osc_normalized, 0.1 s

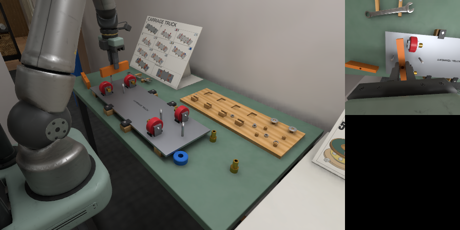R 381 373 101, 0 0 -100, 20 -98 0, 15. Base. Camera 27 -465 423, 53 65 -55, 78 -62 1

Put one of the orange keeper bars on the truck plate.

[-0.010, -0.128, 0.004, 0.007, 0.000, -0.078, 0.85, 0.000, 0.000, 0.000]
